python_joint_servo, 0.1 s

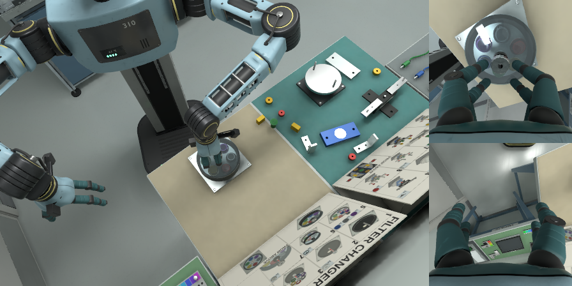R joints 109 41 -96 83 -77 98 132, 527 -215 234, 0 0 -100, 0 100 0, 112, tips 19 -66 131, 19 66 131, -19 66 131, -19 -66 131. L joints 98 43 -105 109 -88 79 58, 444 145 81, 0 0 -100, 99 -11 0, 37, tips 18 26 131, 19 -27 132, -19 -26 131, -19 26 131. Torso joints 703. Base. Camera 827 139 995, -41 3 -91, 28 96 -10
right.servo_j([1.898, 0.722, -1.678, 1.457, -1.340, 1.707, 2.309])
right.gripper.move(0.112)
right.move_thumb(0.019, -0.066, 0.131)
right.move_index(0.019, 0.066, 0.131)
right.move_middle(-0.019, 0.066, 0.131)
right.move_ring(-0.019, -0.066, 0.131)
left.servo_j([1.706, 0.752, -1.838, 1.899, -1.532, 1.373, 1.017])
left.gripper.move(0.037)
left.move_thumb(0.018, 0.026, 0.131)
left.move_index(0.019, -0.027, 0.132)
left.move_middle(-0.019, -0.026, 0.131)
left.move_ring(-0.019, 0.026, 0.131)
torso.move(0.703)
base.move(0.000, 0.000, 0.000)

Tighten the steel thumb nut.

right.servo_j([1.898, 0.722, -1.678, 1.458, -1.340, 1.707, 2.309])
left.servo_j([1.721, 0.737, -1.856, 1.854, -1.514, 1.361, 1.619])
left.gripper.move(0.036)
left.move_index(0.019, -0.027, 0.131)
left.move_middle(-0.019, -0.025, 0.131)
left.move_ring(-0.019, 0.025, 0.131)
